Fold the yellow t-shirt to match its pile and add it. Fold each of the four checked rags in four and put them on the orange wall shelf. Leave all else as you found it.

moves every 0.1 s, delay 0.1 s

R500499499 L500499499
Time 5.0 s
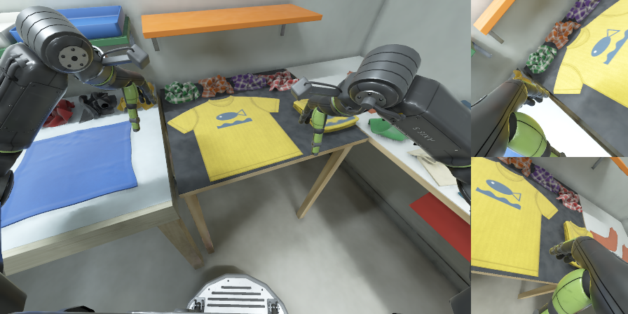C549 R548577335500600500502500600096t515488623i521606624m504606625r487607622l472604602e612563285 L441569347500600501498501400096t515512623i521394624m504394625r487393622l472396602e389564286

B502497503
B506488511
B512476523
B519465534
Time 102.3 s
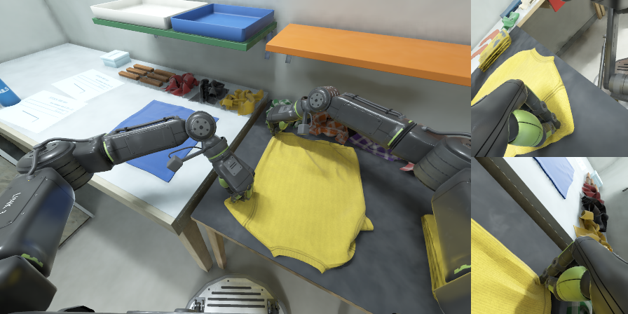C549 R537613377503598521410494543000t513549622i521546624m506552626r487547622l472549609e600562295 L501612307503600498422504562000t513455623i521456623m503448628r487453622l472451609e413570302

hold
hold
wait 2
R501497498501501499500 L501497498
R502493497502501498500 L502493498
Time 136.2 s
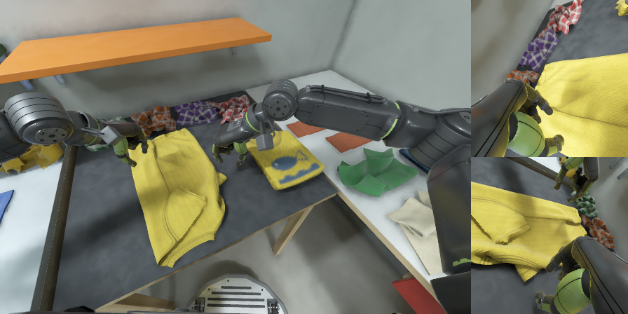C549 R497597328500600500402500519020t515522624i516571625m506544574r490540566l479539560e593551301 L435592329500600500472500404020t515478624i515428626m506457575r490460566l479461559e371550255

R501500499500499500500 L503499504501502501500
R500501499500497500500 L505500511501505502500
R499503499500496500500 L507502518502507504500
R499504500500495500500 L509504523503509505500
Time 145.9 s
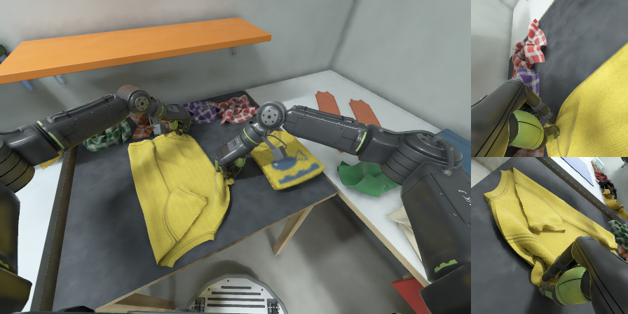C549 R496612326497600499403496475000t514538625i516553626m506544575r490540566l478539560e588565302 L451612378488597522418503443000t514461625i516446626m506457574r490460566l478461559e395560292

R500504499t505536482i507465481 Lt501493499i501504499
Rt506539479i508462477m500500497r500500497l501500497 Lt502485494i503516494m500500499r500500499l501500499
Rm500500497r500500497 Lt504472487i506530486m500500497r500500497l501500497
Rm500500497r500500497l500500498 Lt506462478i508540476
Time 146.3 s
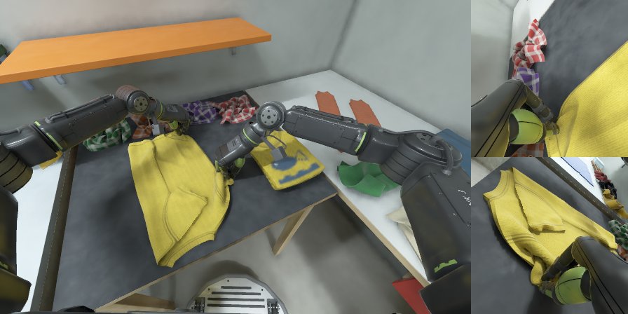C549 R496612327497600499403496475000t514539625i517551626m506544571r490540563l479539556e588565302 L451612377488597522418503443000t514460625i517447626m506457573r490460565l479461558e395560292

Rm500500497r500500497l500500498 Lm500500497r500500497l501500497
Rm500500497r500500497l500500498 Li508538477m500500497r500500497l501500498
R501503499m500500497l500501498 Lm500500497l500500498
Rm500500497r500501497l500501498 Lt506462479m500500497r500500497l500500498
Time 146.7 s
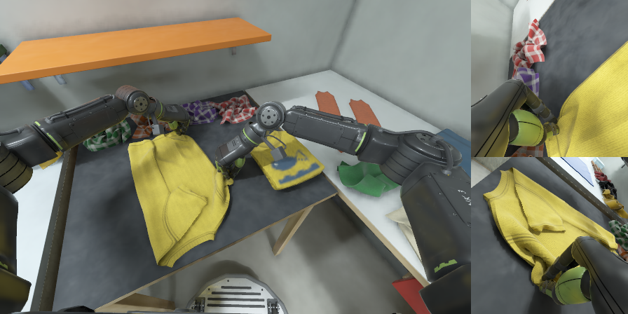C549 R496612326497600499403496475000t514539625i517552626m506544567r490540559l479540554e588565302 L451612377488597522418503443000t514460625i517448626m506456569r490460561l479461555e395560292

Rm500500497l500501498 Lm500500497l500500498
Rl500501498 Lm500500497r500499497l500499498
Rt506538480m500501498r500501499 Lm500500497l500499498
Rl500501499 Lm500500497
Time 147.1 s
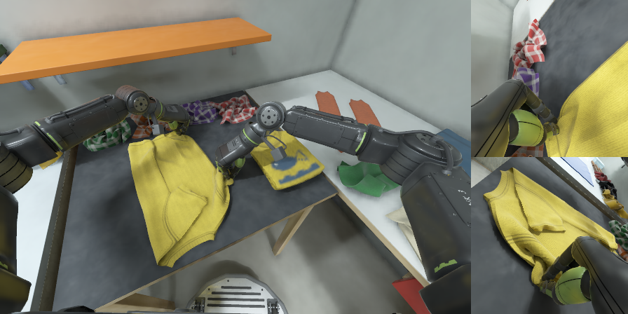C549 R496612326496600499403496475000t514539625i517551626m506544563r490541557l478541551e588565302 L451612377488597522418503443000t514460625i517448626m506456565r490459558l479460552e395560292

Rr499501499 Lm500499498r500499499l500499499
Rr499501499
Rr499502499 Lm500499499r499499499l500499499
Lr499499499
R502502499r500501500
R503500499 L500499499500500501500r500498499
R504496499501500499500 L500497499501500502500
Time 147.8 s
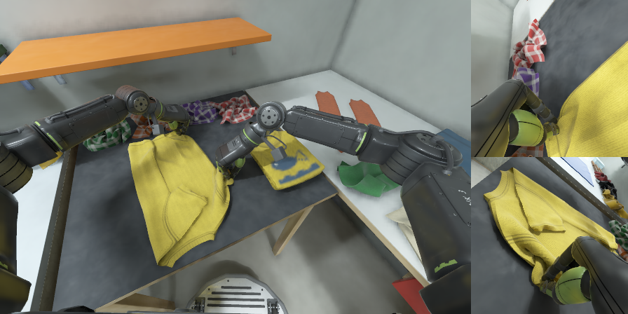C549 R497612326497600499403497475000t513540625i517551626m506545563r490543556l478542551e588565302 L451611377488597522418502443000t514460625i517448626m506455563r490457556l478458551e395560292

R507490499 L501494498502500502500
R508486499500500499500 L501491498503500502500
R508485498 L501491498503500503500
R509485498 L500492498503500502500
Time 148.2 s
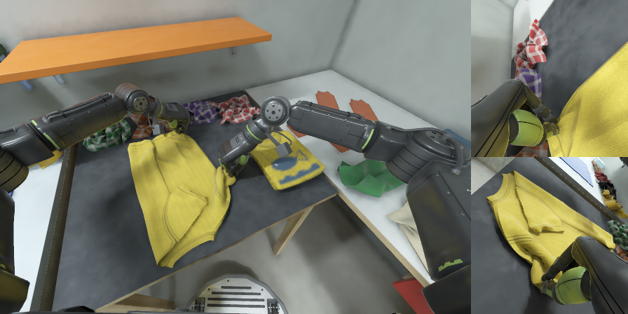C549 R500607326498600499403498475000t513540625i517551626m506545563r490543556l478542551e590562301 L451609377484595526418502443000t514460625i517448626m506455563r490457556l478458551e394558291

R509485499 L499492498503500502500
R509485499 L499492498503500502500
R509486499 L499493497502500502500
R509487500 L499494497502500502500
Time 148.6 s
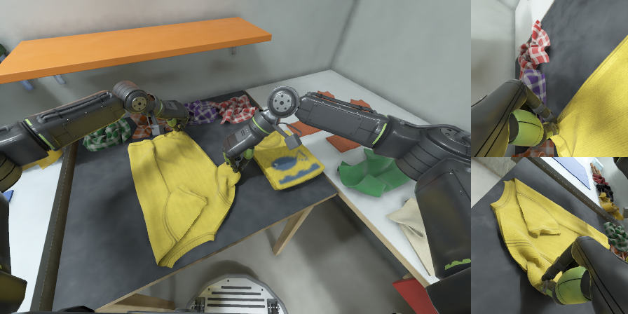C549 R504601326498600499403498475000t513540625i517551626m506545563r490543556l478542551e593559300 L450606376482594529418502443000t514460625i517448626m506455563r490457556l478458551e393557290

R508490500e504491499 L499496497
R506492500e503493499 L499497498501500501500e499495500
R503496499 Le499496499
L500498499
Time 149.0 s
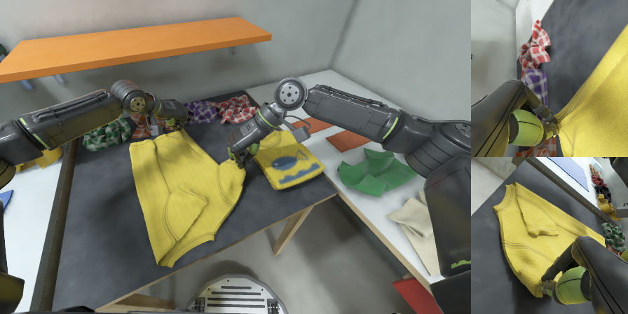C549 R505598326498600499403498475000t509552620i520535619m506545563r490543556l478542551e595557299 L449605376481593530418502443000t514460625i517448626m506455563r490457556l478458551e392555290

Rt510526486i504482486
Rt510523488i504484488
hold
Rt510522488i503486491
R501500499501501500500t509512493i501495496m500499501r500499502l501499501
R501502500501503500500t507490502i498515505m500498506r500500504l501498505
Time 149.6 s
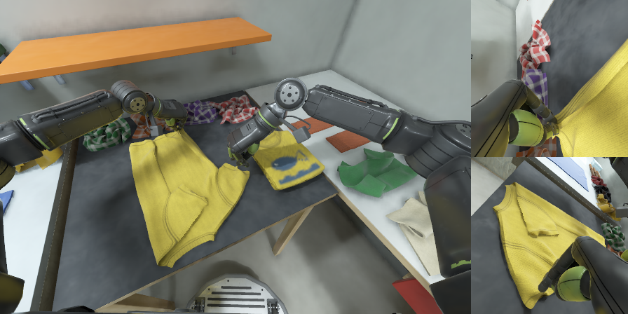C549 R505599326498600500403498475000t508555619i519536619m506546563r490543556l478542551e595557299 L449605376481593530418501443000t514460625i517448626m506455563r490457556l478458551e392556290

R502503500500504500500t504475504i497529506m500498510r500498509
R502504500500504500500t503472506i496533507m500499506r500498507
R501504500500504500500t503475505i497529506m500500506l500500502
R501503500500504500500t504487503m500500502r500500502l500500502
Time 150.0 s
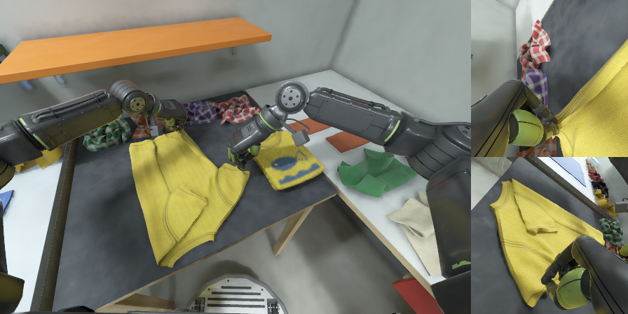C549 R506601327498600500402498481011t511529624i516566625m506544571r490540565l479540556e596558298 L449605376481593530418501443000t514460625i517448626m506455563r490457556l478458551e392556290

R501503500500504500500t503495500m500500502
R502503500500503500500m500500501r500500501l500500502
R502504500500504500500t501500500i499501500
R501504500500504500500
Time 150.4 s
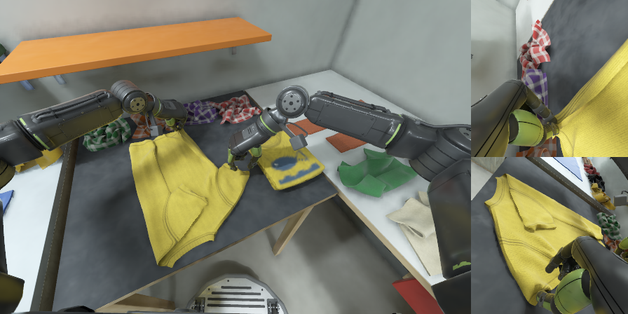C549 R506603327498600500401498487017t514524624i516569626m506544574r490541566l478540559e597558298 L449605376481593530418501443000t514460625i517448626m506455563r490457556l478458551e392556290

R501503500500504500500i499500500l501499501
R501503500500503500500
R501502499500502500500t501500500
R501500499
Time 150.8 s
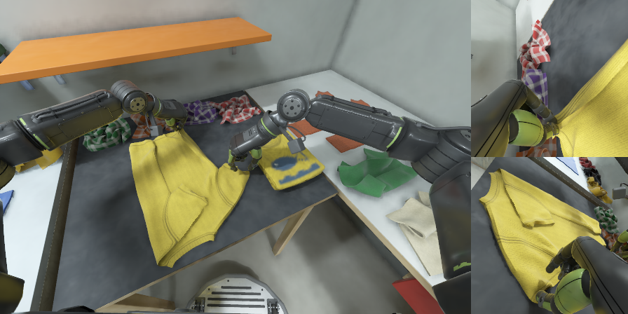C549 R506604327498600499400498491017t514525624i515570626m506544574r490540566l479539559e598559297 L449605376481593530418501443000t514460625i517448626m506455563r490457556l478458551e392556290

hold
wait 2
R500501499500498500500
R500503500500494501500
R499506500500490501500
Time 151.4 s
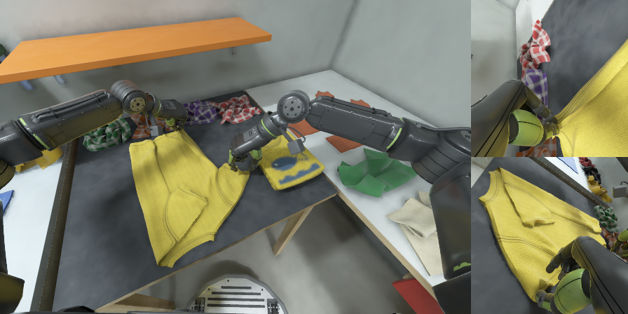C549 R506605328498600500401498489017t515525624i515570626m506544574r490540566l479539560e597560298 L449605376481593530418501443000t514460625i517448626m506455563r490457556l478458551e392556290

R499508500500488500500
R499508499500487500500
R500507499501487500500
R500507499501487500500
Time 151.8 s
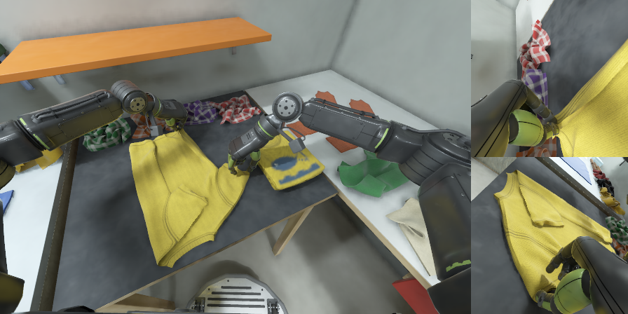C549 R506609328498600499405498469017t515525624i515570626m506544574r490540566l479539559e593563299 L449606376481593530418501443000t514460625i517448626m506455563r490457556l478458551e392556290

R500506500500488501500
R500505500500492501500t500501500
R500505499500497500500
R501505499
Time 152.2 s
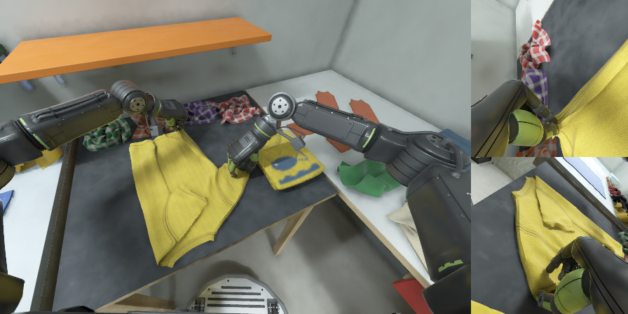C549 R506611328497600499409497458016t515525624i515570626m506544574r490540566l479539559e590565300 L449606376481593530418501443000t514460625i517448626m506455563r490457556l478458551e392556289

R501504499
R501503499
R501502499i500499500e501497500
Rt500499500e501497500
